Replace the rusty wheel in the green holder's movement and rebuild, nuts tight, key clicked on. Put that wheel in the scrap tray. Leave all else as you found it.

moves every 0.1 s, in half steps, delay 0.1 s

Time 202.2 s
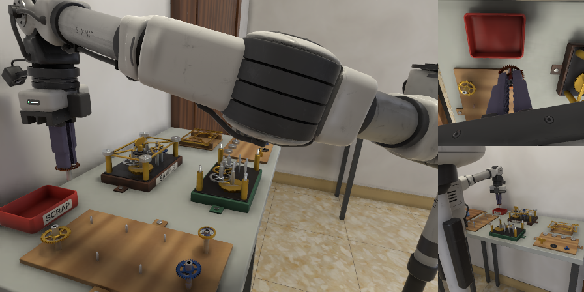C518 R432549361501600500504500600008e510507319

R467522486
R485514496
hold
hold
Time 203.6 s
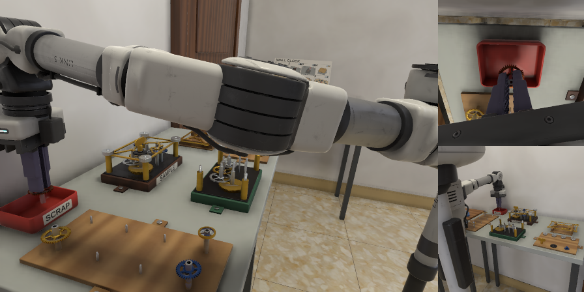C518 R424559359500600500502500600008e506512324

R500524500
R500520500
R500512500
hold
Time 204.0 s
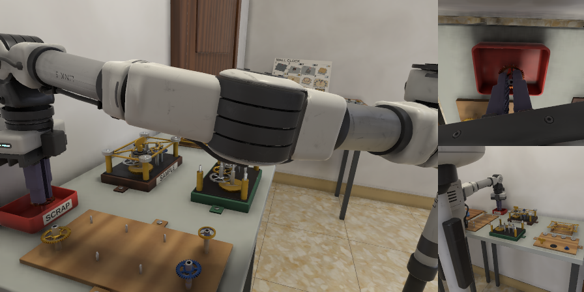C518 R423564359499600500502500600008e506514324

hold
R500504500502500499507
hold
hold
hold
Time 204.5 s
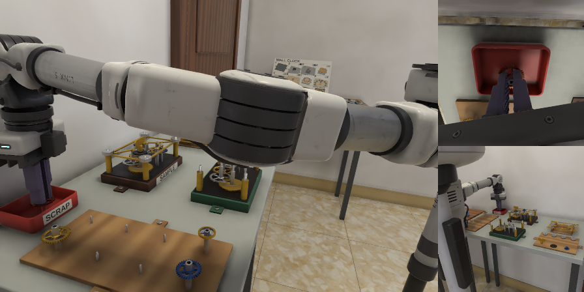C518 R423564358500600501502499600013e506515324

hold
hold
R500498500
R500492500
R500480500
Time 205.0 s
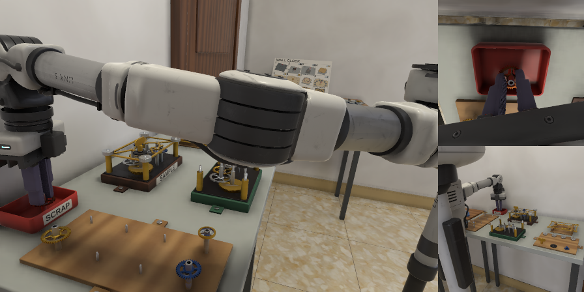C518 R423564358500600501502499600015e506515324

R500468500
R509466492500494500500
R521470474498484501500
R538476450500470500500
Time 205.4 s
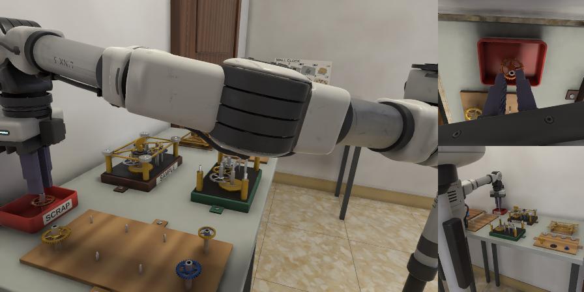C518 R425558357500600500499500600015e507512323

R555482431500452500500
R561492422500444500500
R560500425502448499500
R551508439502460499500
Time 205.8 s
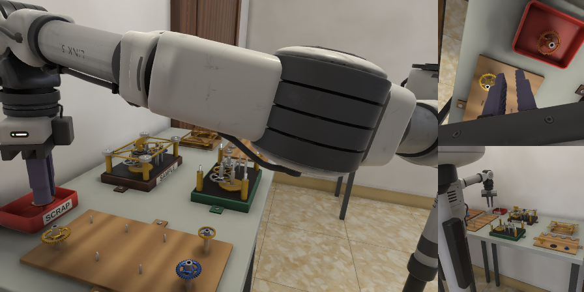C518 R436555343499600500465500594015e516509308

R532516459501478497500
R517516479499492498500
hold
R502500499500500500500
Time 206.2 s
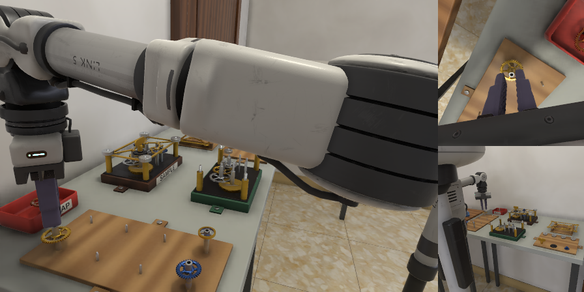C518 R442558335500600500452500588015e524510298

hold
hold
hold
R499512503
R498524504
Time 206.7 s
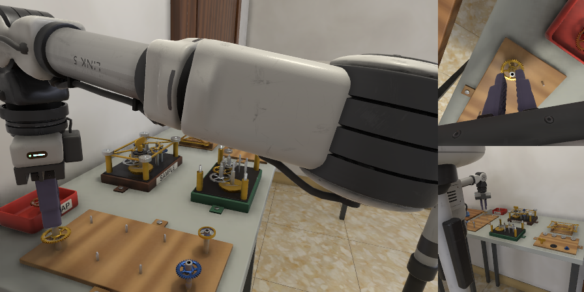C518 R443558335500600500452500588015e524510298

R499528503
R500522500
R500512500
R500504500
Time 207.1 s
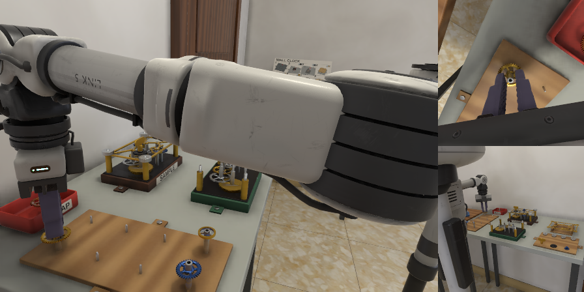C518 R442562335500600500452500588015e524512298

hold
R500500500500500500492
hold
hold
hold
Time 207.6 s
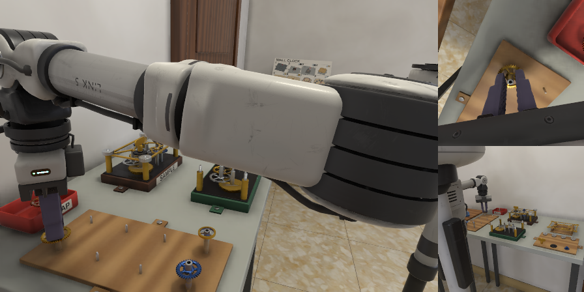C518 R442563335500600500452500588009e524513298

hold
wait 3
R500494500
R500486500
R500476500
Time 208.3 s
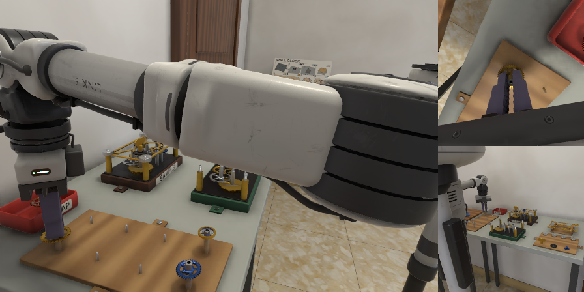C518 R442563335500600500452500588008e524512298

R503468501
R515466514500504500500
R530466530500508500500
R550468548500514500500
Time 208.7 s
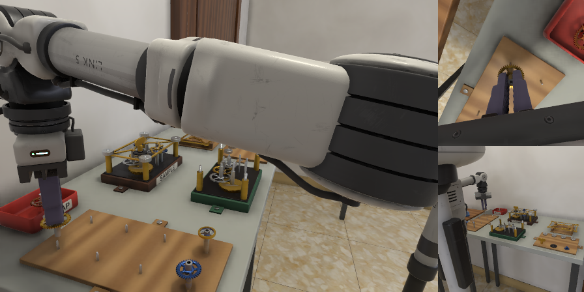C518 R444556337500600500453500588008e524509298

R566470562500518500500
R573472569502522499500
R574474570502526499500
R575478572501528497500
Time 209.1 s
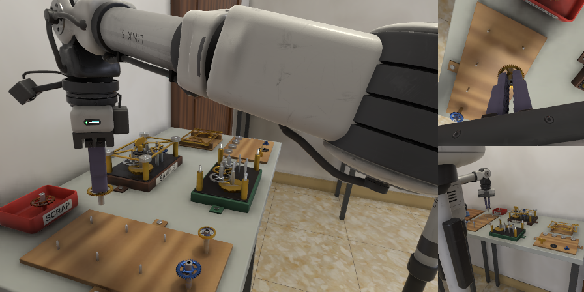C518 R456550349499600500465500594008e528506295

R577480574499528498500
R575482575500530500500
R577484574502532499500
R577484574502532499500
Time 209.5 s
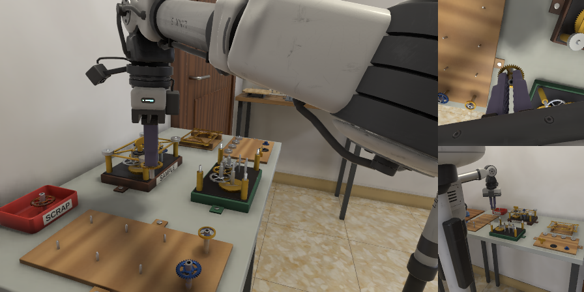C518 R473545364499600499485501599008e529503296

R577486574501530497500
R577488574501528497500
R577490574502528499500
R577492574500526500500
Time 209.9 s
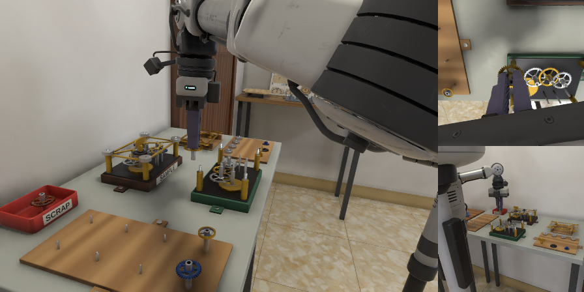C518 R489542380500600500508500600008e526500299

R575496572500522500500
R572502570502518499500
R563508561502514499500
R546516543
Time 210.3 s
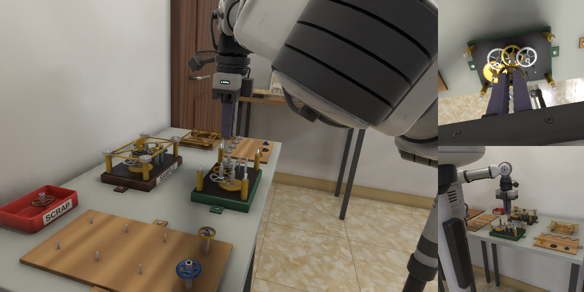C518 R505542395499600500524500597008e520498308

R527520525
R511512512
R502504503
hold
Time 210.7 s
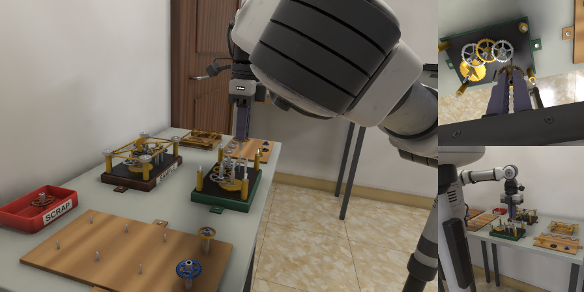C518 R512545402500600500527500596008e517497312

hold
hold
R500502500
R500508500
R500510500
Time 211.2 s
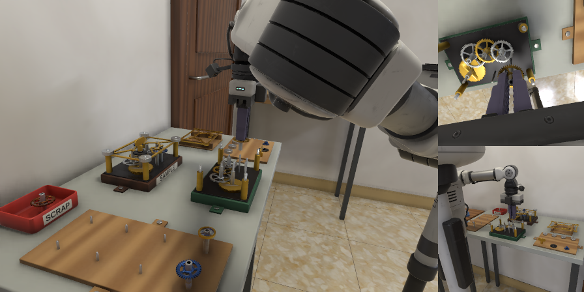C518 R512545402500600500527500596008e517497312

R500510500
R500510500500502500500
R500512500
R500512500
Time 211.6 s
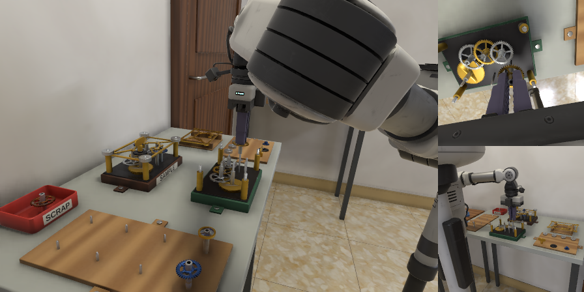C518 R512548402500600500528500596008e516499312

R500512500e502498499
R500510500
R502510499
R500510500
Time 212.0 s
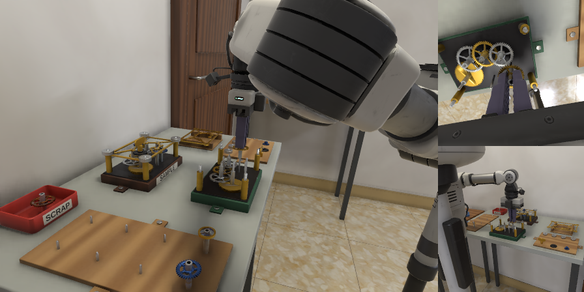C518 R512550402500600500528500596008e516499312

R500512500
R500512500
R500510500
R500510500
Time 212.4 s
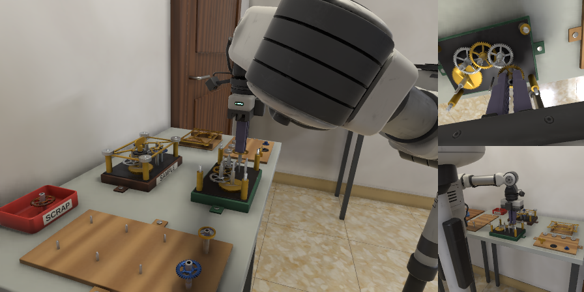C518 R512553402500600500528500596008e516500312

R500512500
R500512500
R500510500
R500510500
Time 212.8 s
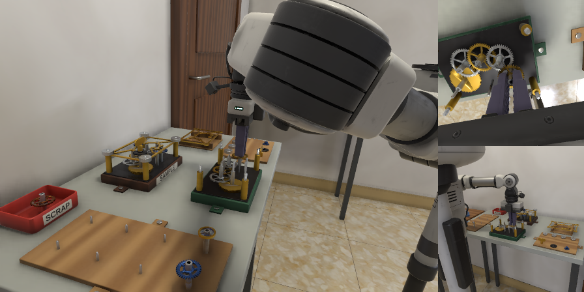C518 R512555402500600500528500596008e516501312

R500512500
R500512500
R500510500
R500510500
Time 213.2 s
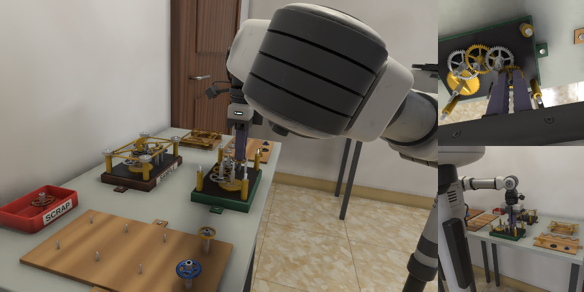C518 R512557402500600500528500596008e516502312

R500510500
R500508500
R500504500
hold
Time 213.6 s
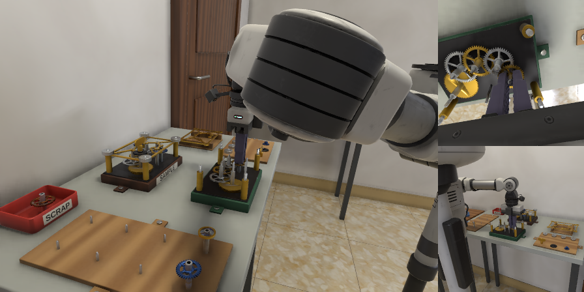C518 R512559402500600500528500596008e515503312

hold
R500502500500500500507
hold
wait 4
R500496500
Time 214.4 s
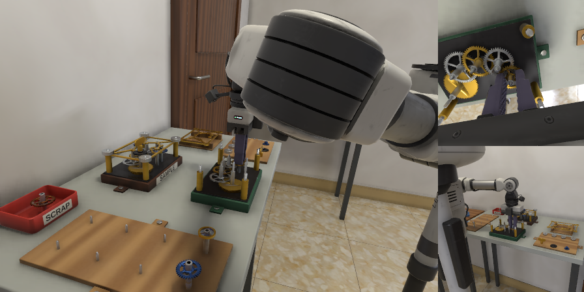C518 R512559402500600500528500596015e515503312

R500488500
R500476500
R500464500
R497460488500496500500
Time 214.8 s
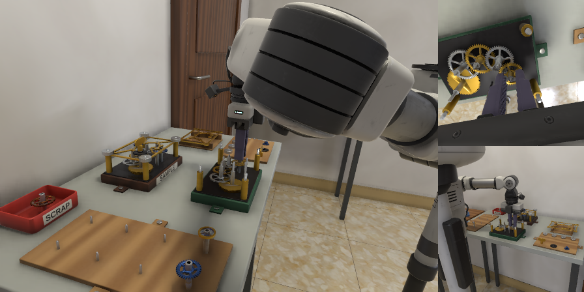C518 R512556402500600500528500596015e516502312

R489464466500492500500
R484470441500486500500
R478480418500480500500
R477490405499476498500
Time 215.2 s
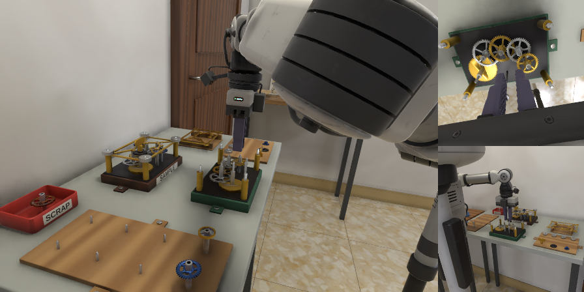C518 R510548393500600500520500598015e521500306

R474494401500472500500
R473498400500468500500
R473502400500466500500e574508442
R476504400499466498500
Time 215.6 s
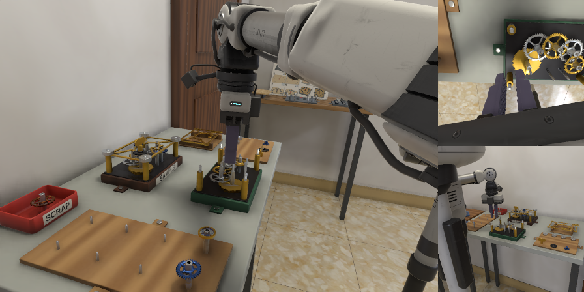C518 R504547371500600501499499600015e535503290

R476504400498466501500
R474508401498466501500
R474510401500468500500
R474514401500470500500
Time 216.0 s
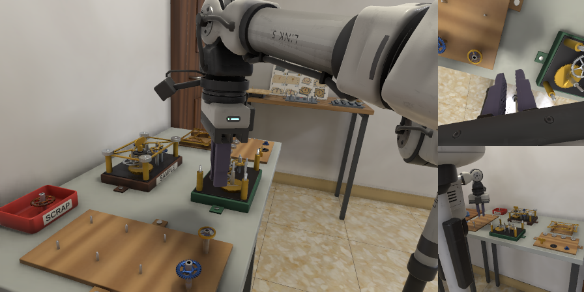C518 R499549350500600500473500596015e551506280

R474516401497472499500
R475520406497476499500
R478526414500482500500
R483528432500488500500
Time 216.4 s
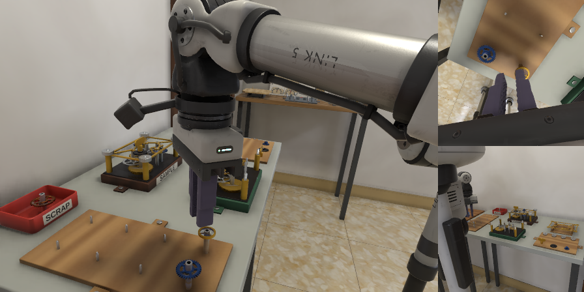C518 R493553329500600500455500589015e562510275

R488526457498494501500
R494520480
hold
R500502500
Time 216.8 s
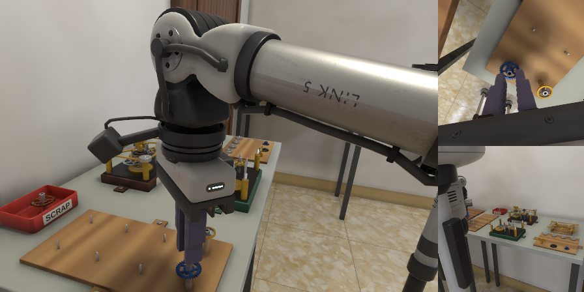C518 R491558321500600500452500588015e566514273

hold
hold
hold
R499508498
R501518497
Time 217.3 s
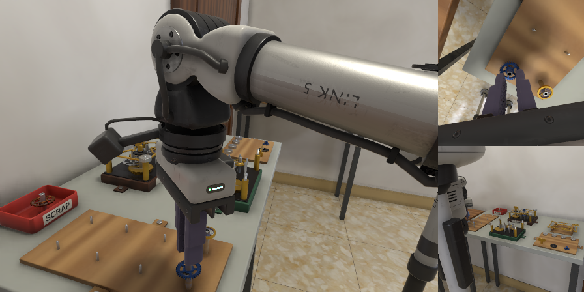C518 R491558321500600500452500588015e566514273

R501522497
R499520498
hold
hold
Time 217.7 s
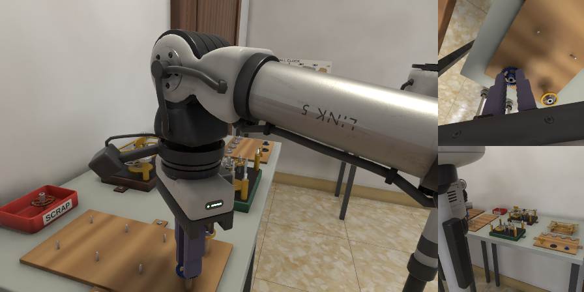C518 R491562321500600500452500588015e566516272

R500500500500500500492
hold
hold
hold
hold
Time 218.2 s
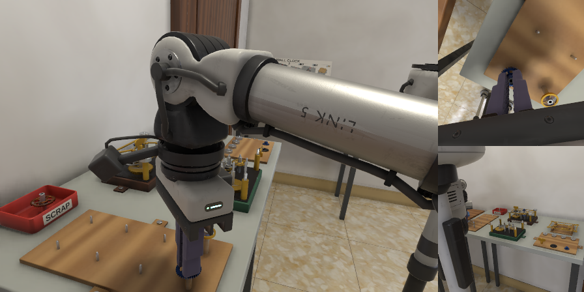C518 R491562321500600500452500588008e566516272

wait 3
R500494500
R500486500
R500476500
R499468503500502500500
R505462514500508500500
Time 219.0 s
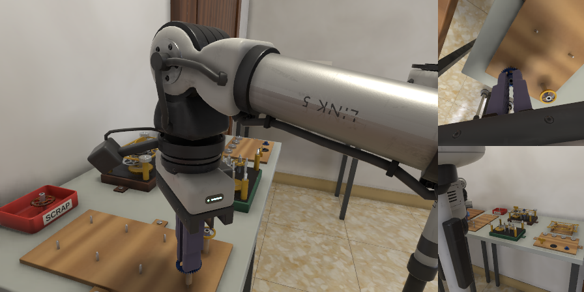C518 R491559321500600500452500588008e566515272

R511458531500518500500e497452509
R519460557500532500500e493438514
R524462578500542500500
R527468590500552500500
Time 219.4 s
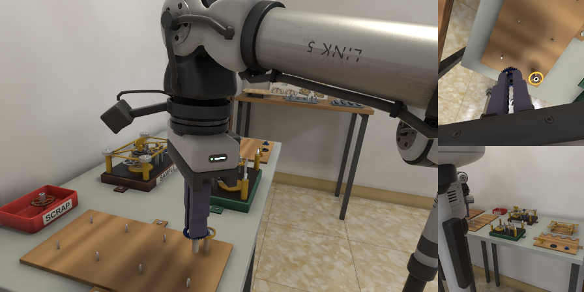C518 R493551327500600500464500593008e565506274

R530472594500560500500
R531476595502566499500
R532480597501568497500
R532484597500570500500
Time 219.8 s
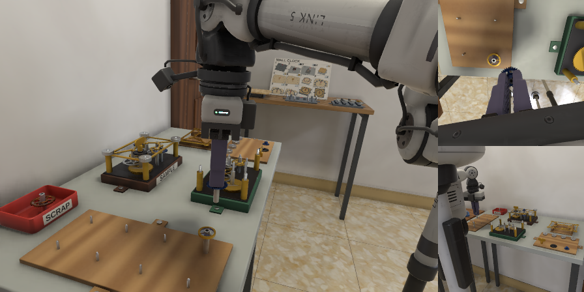C518 R500544347500600500507500600008e555503278

R530484598500570500500e433492536
R530486598502568499500
R532490597502564499500
R532496597500560500500
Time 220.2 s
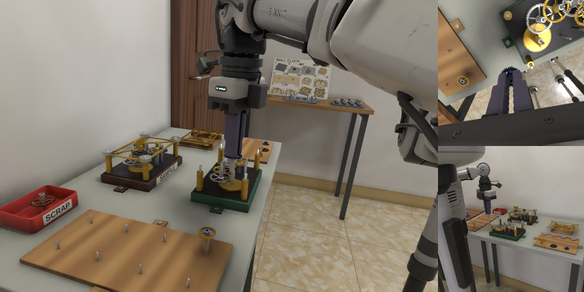C518 R507541368500600500556500583008e540502287

R531498595500554500500
R530504591500542500500e437486567
R526510581502532499500e449486564
R518516558502518499500e464494546
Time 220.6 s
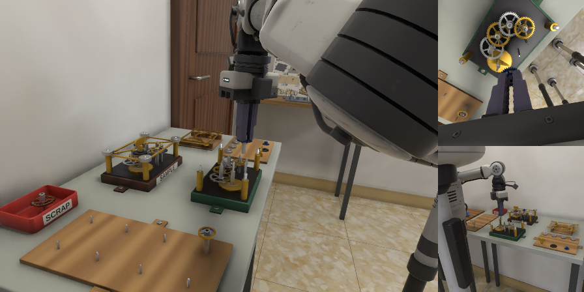C518 R513541388500600499584500555008e524500301

R510520532e480502523
R503514512e491504508
hold
R500500500
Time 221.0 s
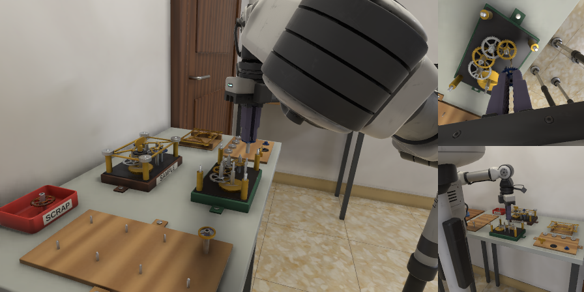C518 R516544397500600500588500548008e519499308

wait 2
R500502500
R500506500
R501510502
R500512500
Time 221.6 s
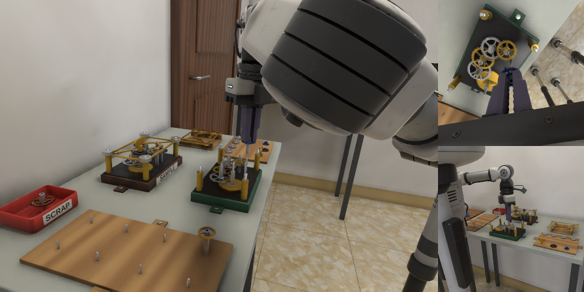C518 R516545397500600500588500548008e519500308

R500512500
R500510500
R500510500
R500510500
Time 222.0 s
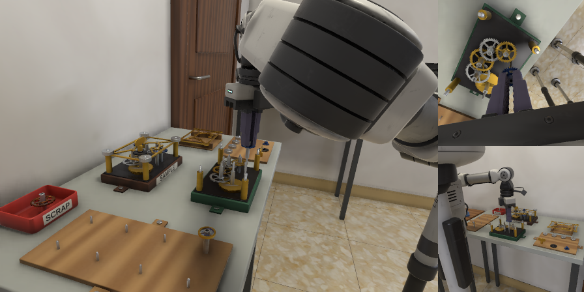C518 R516547397500600500588500548008e519501308

R500512500
R500512500
R500510500
R500510500
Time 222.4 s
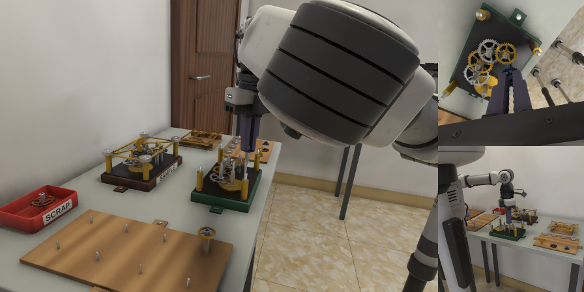C518 R516549397500600500588500548008e518502308

R500510500
R500512500
R500512500
R500510500
